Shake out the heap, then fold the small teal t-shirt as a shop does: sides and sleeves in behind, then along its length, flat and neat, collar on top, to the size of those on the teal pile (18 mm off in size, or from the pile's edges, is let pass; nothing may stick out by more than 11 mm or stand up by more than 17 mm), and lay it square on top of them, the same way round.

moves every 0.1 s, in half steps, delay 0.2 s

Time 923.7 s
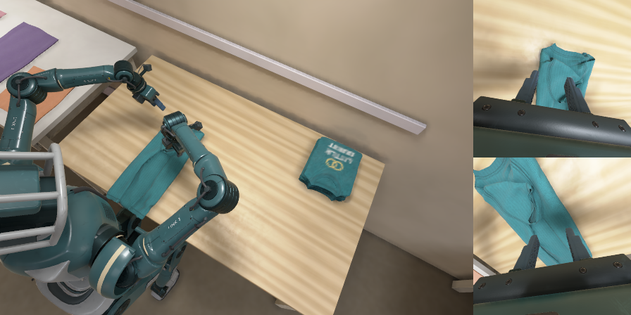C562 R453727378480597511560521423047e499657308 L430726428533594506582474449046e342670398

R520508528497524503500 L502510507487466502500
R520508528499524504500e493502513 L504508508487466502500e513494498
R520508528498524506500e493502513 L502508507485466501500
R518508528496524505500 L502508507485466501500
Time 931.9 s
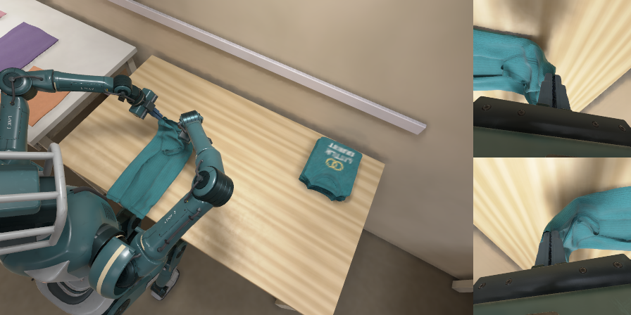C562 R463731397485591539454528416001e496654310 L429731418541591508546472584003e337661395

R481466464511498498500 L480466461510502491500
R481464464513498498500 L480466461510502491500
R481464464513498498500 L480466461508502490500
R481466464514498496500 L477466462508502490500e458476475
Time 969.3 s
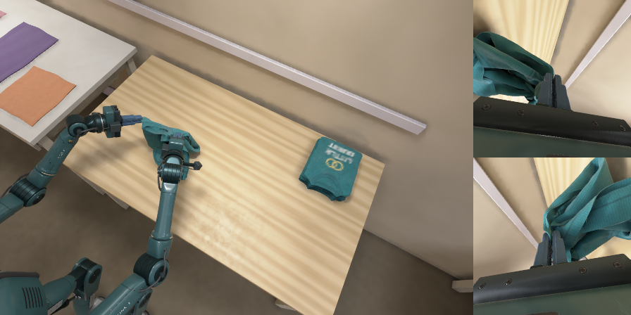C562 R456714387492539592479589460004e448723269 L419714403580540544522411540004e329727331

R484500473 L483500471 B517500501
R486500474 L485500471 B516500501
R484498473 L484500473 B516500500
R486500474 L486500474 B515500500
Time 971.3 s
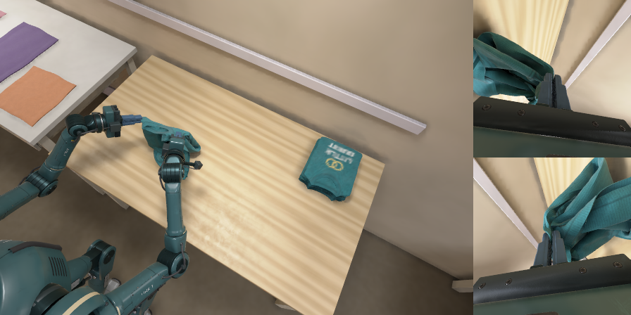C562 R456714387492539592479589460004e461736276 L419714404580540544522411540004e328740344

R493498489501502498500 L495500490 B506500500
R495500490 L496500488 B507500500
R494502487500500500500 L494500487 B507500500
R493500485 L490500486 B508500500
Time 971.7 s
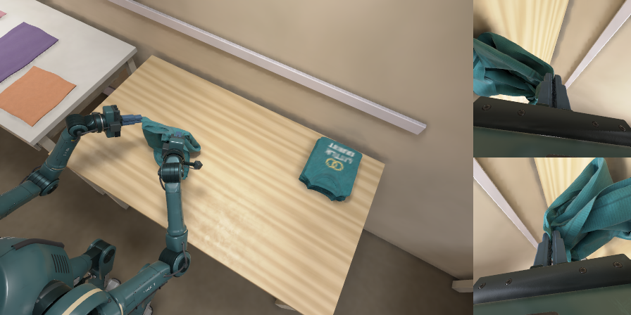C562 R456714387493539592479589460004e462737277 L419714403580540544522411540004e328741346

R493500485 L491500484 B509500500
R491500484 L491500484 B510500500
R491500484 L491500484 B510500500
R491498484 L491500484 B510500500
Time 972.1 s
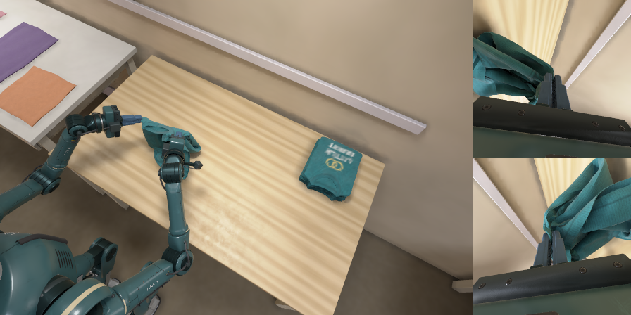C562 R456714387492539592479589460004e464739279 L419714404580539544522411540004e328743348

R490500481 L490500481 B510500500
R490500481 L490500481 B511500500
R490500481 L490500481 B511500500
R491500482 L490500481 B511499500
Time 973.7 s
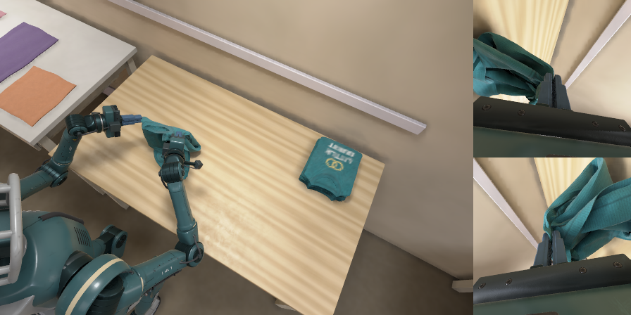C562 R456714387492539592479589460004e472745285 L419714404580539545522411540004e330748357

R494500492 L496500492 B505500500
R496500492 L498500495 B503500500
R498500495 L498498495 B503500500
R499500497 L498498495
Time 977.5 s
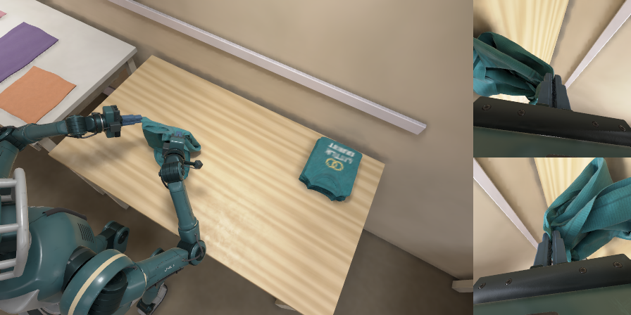C562 R456714387492539591479589460004e474746287 L419714404580539545521411540004e303715377

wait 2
Re527482488
R502498501e556460480
Re568446475
R502498501502500501500e564440476
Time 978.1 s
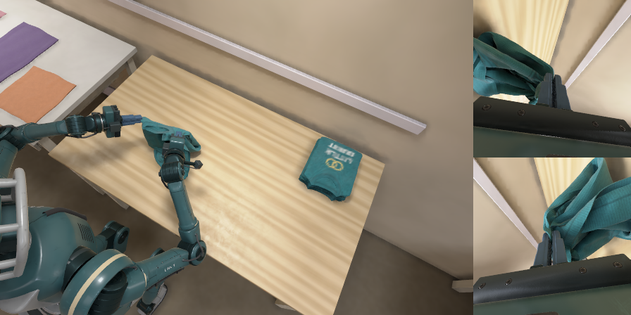C562 R455714387492540591479589460004e479742285 L419714404580539545521411540004e303715377

Re559436478
R501498498501500498500e552434480
R503498499e544434484
R502496501e539432486
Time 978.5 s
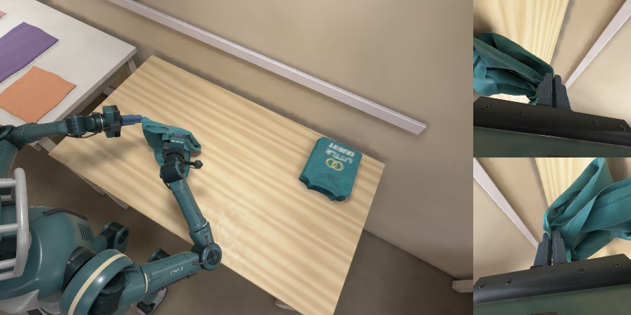C562 R455714388492539592479589460004e489732281 L419714404580539545521411540004e303715377

Re534434489 L500502500
R502498501502500501500e530434487
Re522440491
hold
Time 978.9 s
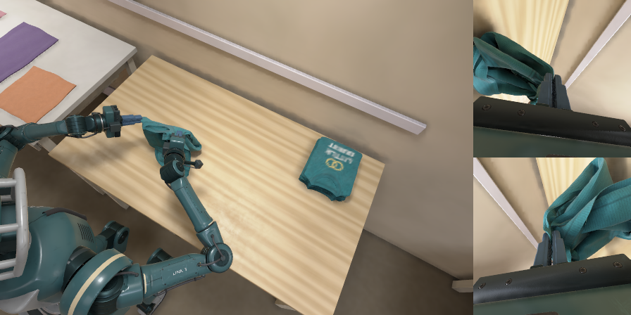C562 R455714387491540591479589459004e499714277 L419714404580539545521411540004e303715377

R500498500500500500500
R500500500
hold
hold
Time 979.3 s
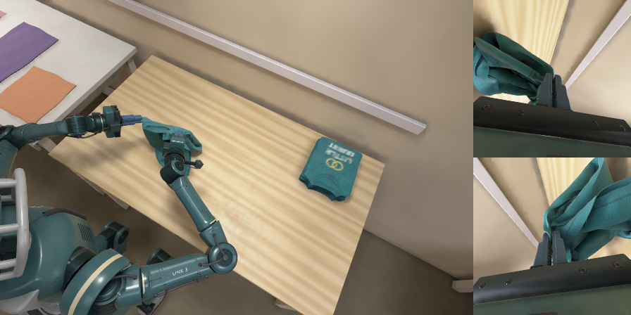C562 R456714387491539592479589460004e501710277 L419714404580539545521411540004e303715377

R503506503487502506500 L504508508487500508500
R507512509473506512500 L509514516475498517500
R509516512468506512500e495468532 L512516519472496520500e538472520
R507518509467504514500 L513518517472496520500e538474518
R510522514472502513500 L514524520473498516500
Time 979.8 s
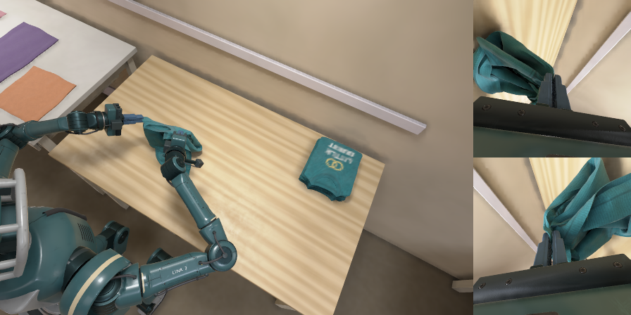C562 R456715388492547588474584452004e500708280 L419715405578548541526416548004e306713379

R513530524474502512500 L516532527476498515500
R513536528475502510500 L517536531479498516500
R513536528478502509500 L517534531480498514500
R516534527478502509500 L517534531480498514500
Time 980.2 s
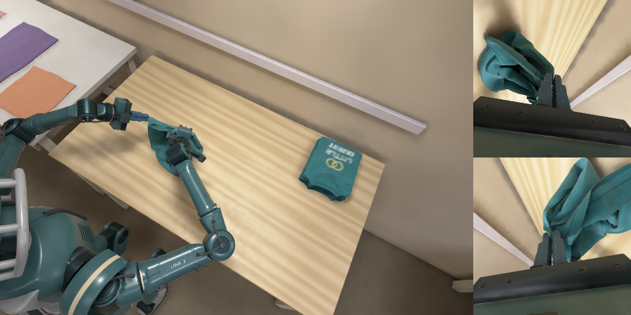C562 R459720392488564576466569436004e498704286 L422721410570564532534431564004e314710382

R515532524478502509500 L515532529481498512500
R507520515485500505500 L511520517488498509500
R502508505495500502500
L500498500500500500500
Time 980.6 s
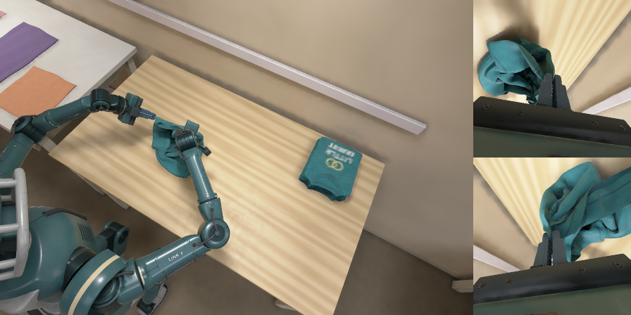C562 R462728399484576563460554426004e493704295 L426729417561576521540447574004e325709383

hold
hold
hold
hold
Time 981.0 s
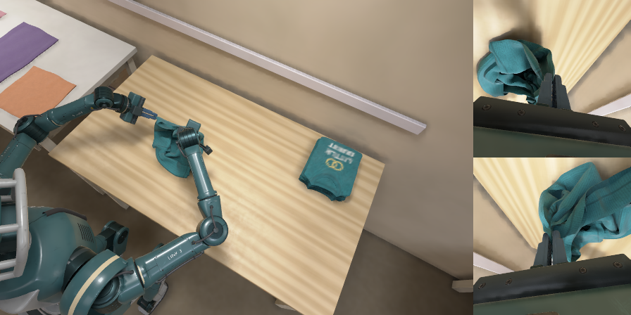C562 R463729399484576563460553425004e493704295 L427729417561576521540447575004e325708383

B506500500
B520499500
B535498500
B543497501
B541497501
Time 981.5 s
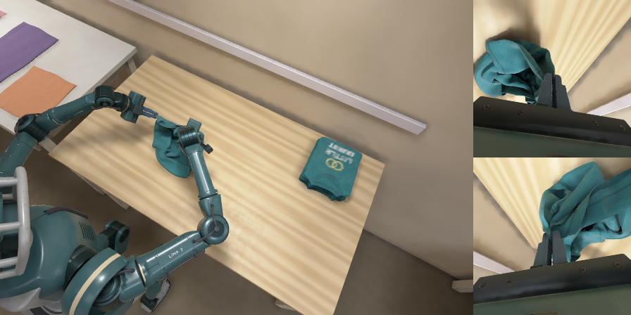C562 R465728403484576563460554426004e497704301 L429728421561576521540447575004e329708389

R498498499 B528498500
B511499500
L497496497
hold
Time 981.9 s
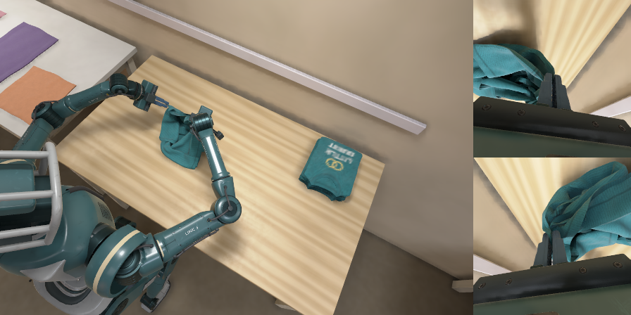C562 R473729416484576562460553425004e504704312 L437729434561577521540447575004e335708400

hold
hold
hold
R503520510496500501500 L504518512497500503500
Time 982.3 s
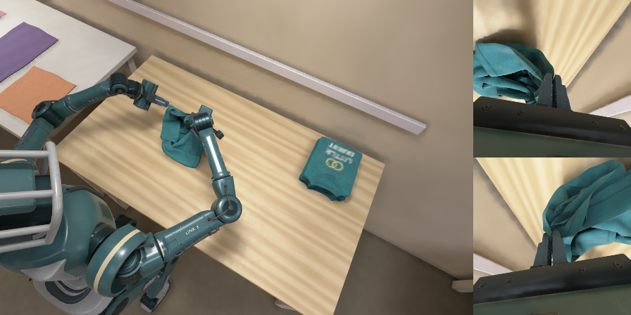C562 R472729416484576563460553425004e504704312 L436729434561576521540447575004e335708399

R507540522492502504500 L510538525494498504500
R509550529490502505500 L514550533492498506500
R510546527490502503500 L513546530494498506500
R508538520490502503500 L509540522494500506500
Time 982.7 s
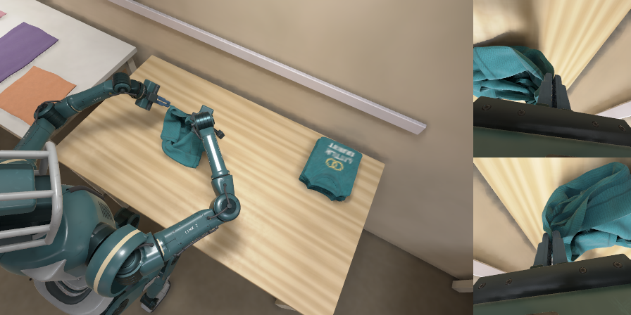C562 R474734419483578560459550424004e501706315 L438734437559578519541450577004e339710399

R508532513490502503500 L509534518494498506500
R507530511491500501500 L507530515494498506500
R506530513489500500500 L508528513494498506500
R506530513489502502500 L508530513494498506500
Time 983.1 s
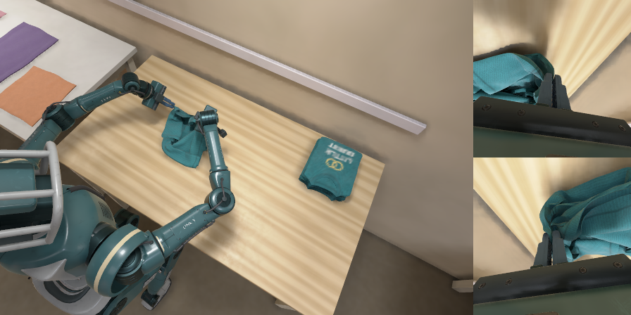C562 R475742423482582555457544421004e497707320 L440742442555582516542456579004e345711399

R506530513490502503500 L507530515493498508500
R507530511490502503500 L508530513493500508500
R507530511490500503500 L508530513494500506500
R504530512491500501500 L507530515494498506500
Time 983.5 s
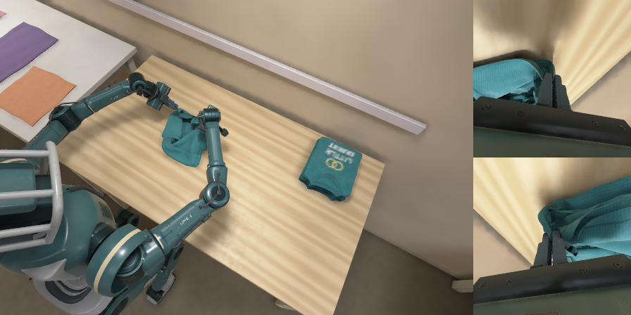C562 R477749426482585549456537418004e492708325 L441749445551585512544463582004e352710398

R504528512491502501500 L507528515494498506500
R504518506 L506516508
L501506503
hold
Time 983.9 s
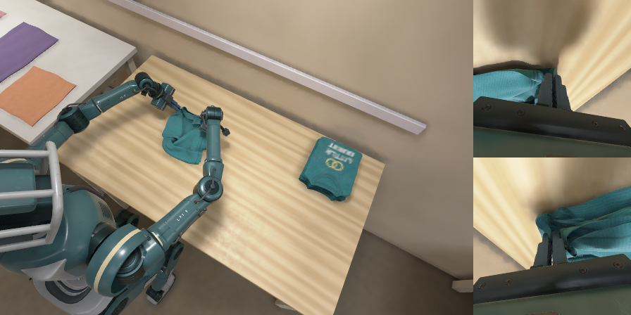C562 R478755428481588543455531416004e487708330 L443755448547588507545469584004e360710396

hold
hold
R500500500499500502510
R499500502499500502520
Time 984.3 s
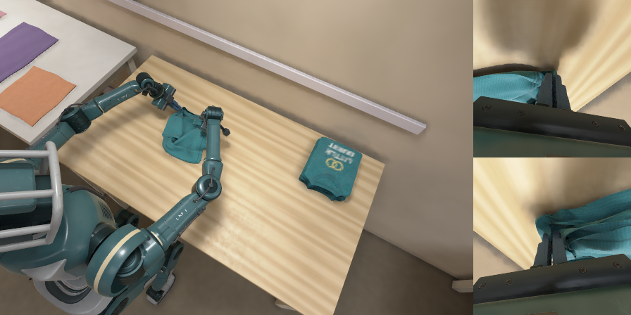C562 R478755428481588543455531416004e487708329 L443755448547588508545469584004e359710396

R499500502
R500498500498500499511
R501496498
R501492498
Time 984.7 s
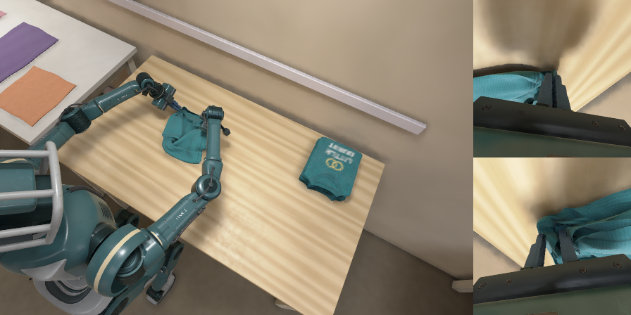C562 R478754428480588543455531416028e486707330 L443755448547588508545469584004e359710396

R503484497
R505476493
R505474491
R503474491502500501503
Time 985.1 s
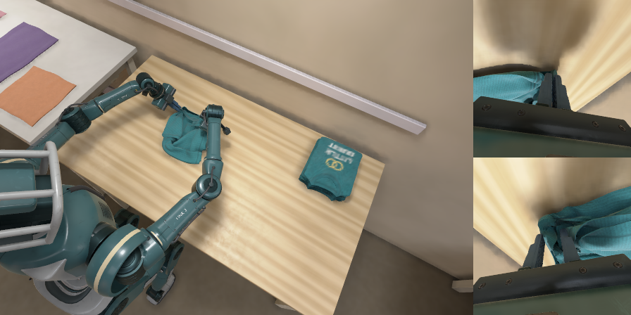C562 R479751427481588543455530416028e488706329 L443755448547588508545469584004e359710396

R503474491500500500503
R503474491
R503474491
R504472489501496498540
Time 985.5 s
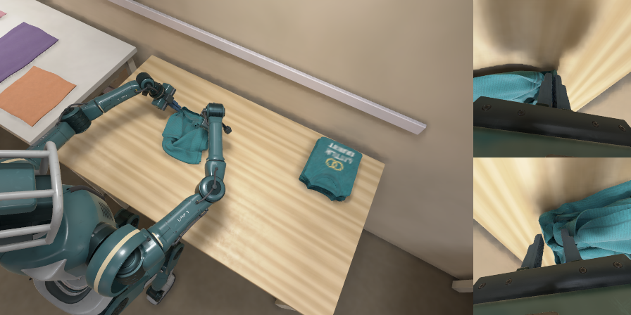C562 R480746425481588543455531416031e490704327 L443755448547588508545469584004e359710396

R496460482501486492540
R486446474501476485540
R483440469500470481540
R482442468500468481540
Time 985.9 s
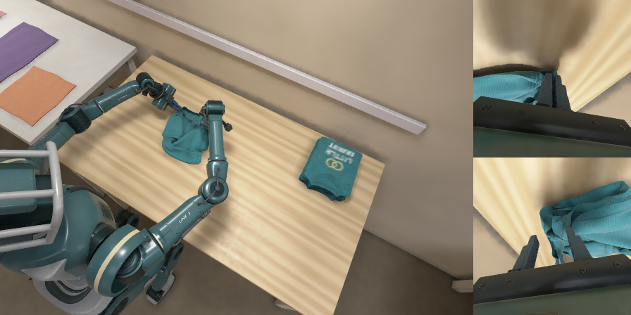C562 R479737421482589542465534413058e494700325 L443755448547588508545469584004e359710396

R482440468500468481540
R482440468500468481534
R483440469500468483500
R483440469500468483500
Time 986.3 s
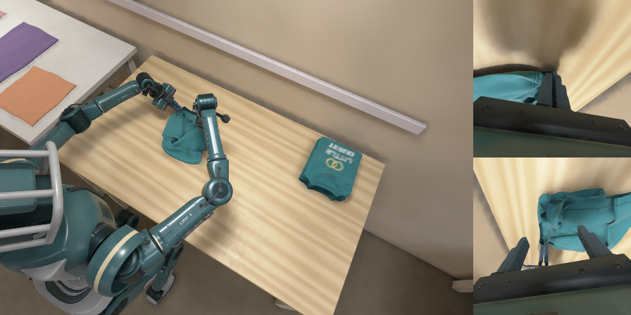C562 R475724414486591539491538408094e497694323 L443755448547588508545469584004e359710396

R482440468498468482500
R482440468497468484500
R482440468497468484500
R482440468497468484500
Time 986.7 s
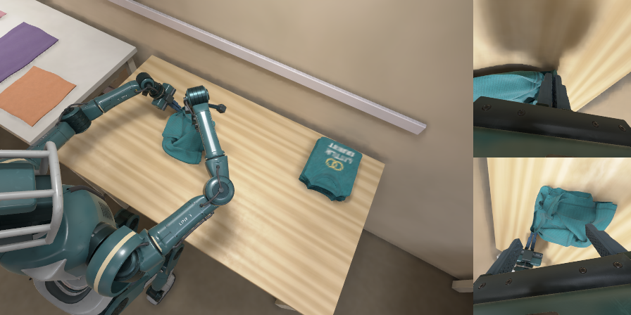C562 R471711408489593535518536409110e497686322 L443755448547588508545469584004e359710396

R482440468497466484500
R483444471498468487500
R490466481499480491500
R496488494
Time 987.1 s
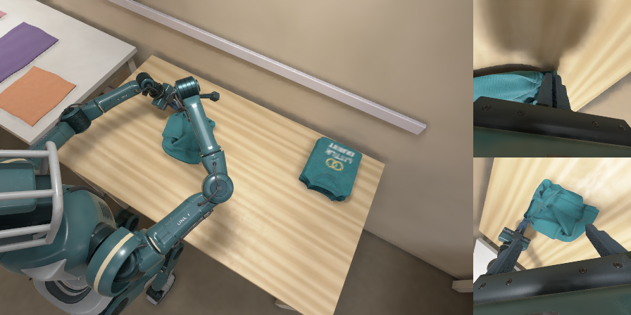C562 R468700402492595532541532415110e497681321 L443755448547588508545469584004e359710396

hold
hold
L500498500500500500510
L500498500500500500520
hold
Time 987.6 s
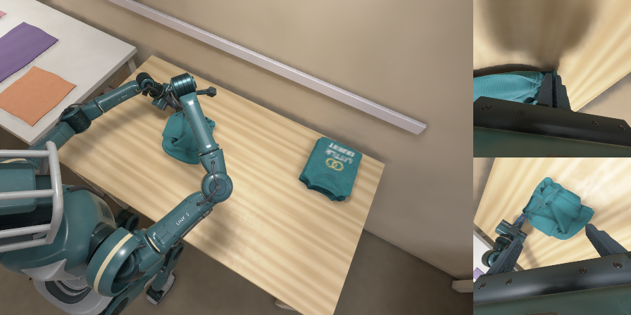C562 R467697400493595531547530417110e496678321 L443755448547588508545469584004e359710396

L500498500500500500515
L500494500
L497490501
L494484500
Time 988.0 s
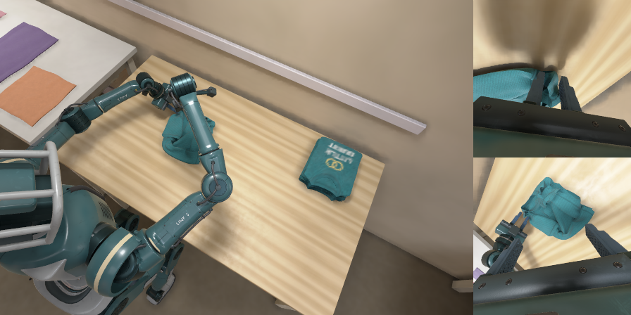C562 R467697400493595531546530417110e496678321 L443754448547588508545469584028e359709396

L490478499
L488474498
L488474498499500502503
L490474499
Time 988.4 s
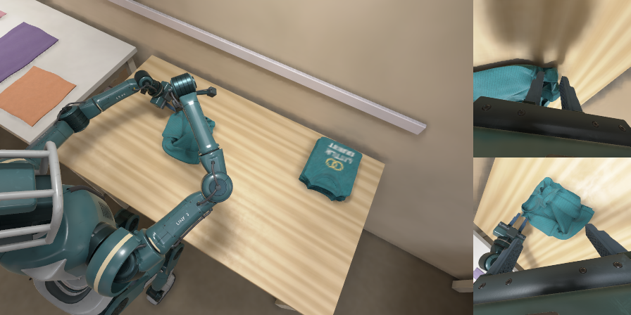C562 R467697400493595531546531417110e496678321 L441750448547588508544469584028e357708397

L488474498500500500500
L488474498
L488474498500504500529
L491476490506514500500
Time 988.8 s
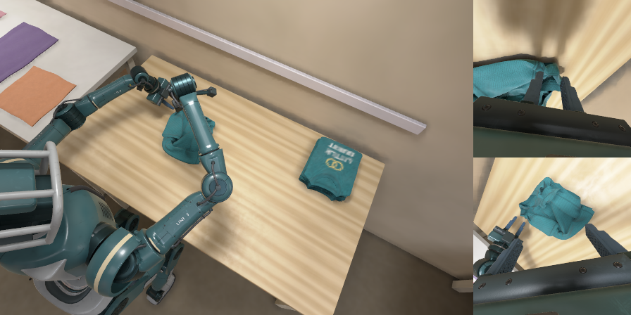C562 R467697400493595531546531417110e496678321 L439745448547588508545469584031e354706398

L491476482515528501500
L491478478516534502500
L488478479516536502500
L491478478516536502500
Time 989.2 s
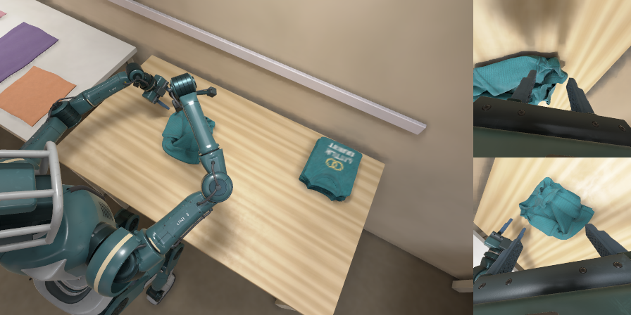C562 R467697400493595531546531417110e496678321 L437739445547588507556464575060e350705399

L491476478517534500500
L491478478517534500500
L489478477516534502500
L491476478516536502500
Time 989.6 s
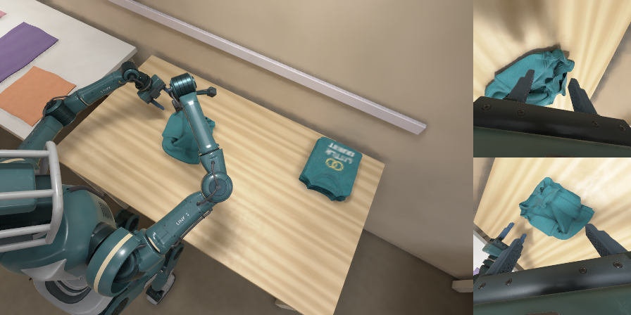C562 R467697400493595531546531417110e496678321 L435734440549587506573456553060e345704400

L491476478517536500500
L491478478517534500500
L490478480517534500500
L491476478517534500500
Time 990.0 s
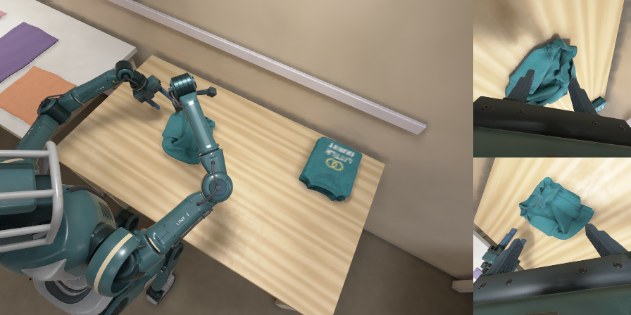C562 R467697400493595531546531417110e496678321 L433730436549587504583451526060e341703401

L491476478517534500500
L491476478517534500500
L491476478517534500500
L491478478517534500500
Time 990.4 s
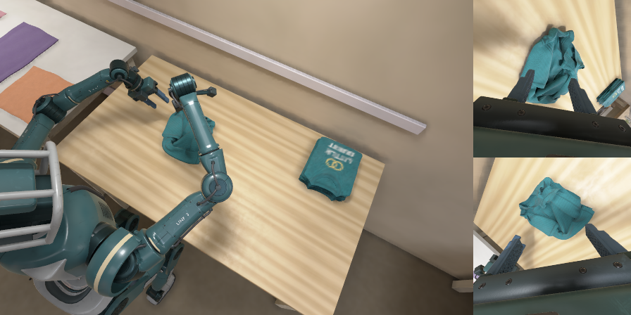C562 R467697400493595531546531417110e496678321 L431725431550586503586450498060e338701401

L490478480518534498500
L491478478518534498500
L491476478517534500500
L491476478517534500500
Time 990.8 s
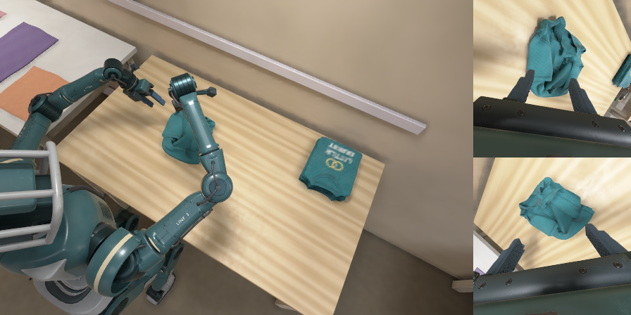C562 R467697400493595531546531417110e496678321 L429720426552586502582451469060e335700401

L491476478518534498500
L491478478520534498500
L490478480518532498500
L494486487511520500500
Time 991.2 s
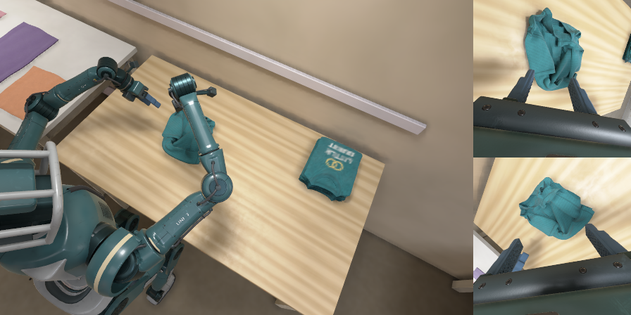C562 R467697400493595531546531417110e496678321 L427715421553585500570457444060e333698401

hold
L500500500500500500500
L500502500
hold
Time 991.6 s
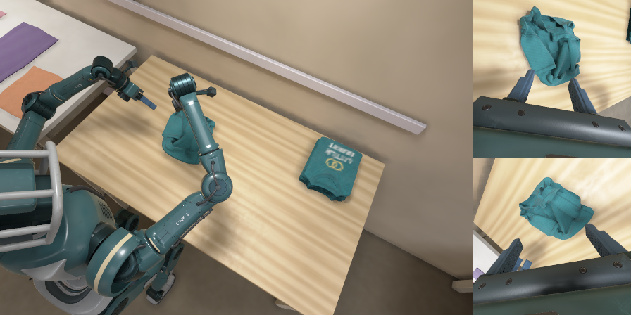C562 R467697400493595531546531417110e496678321 L426712419553585499563461433060e332698401

R504502495500498500460 L504502499499498502485
R525502473501488498460 L519512490496492505500
R550504450503478499460 L536522477495486509500
R562504437503474497463 L544528471493482513500
